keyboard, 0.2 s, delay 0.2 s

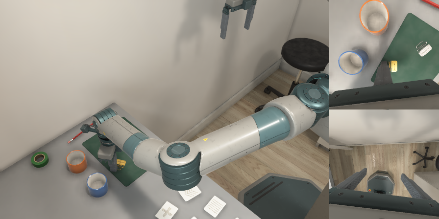R 319 789 1260, 0 100 0, 83 0 56, 128. L -175 1048 719, 0 100 0, 14 0 99, 0. Camera 1825, 1 71 70, 100 -2 0

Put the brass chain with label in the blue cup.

L> r14
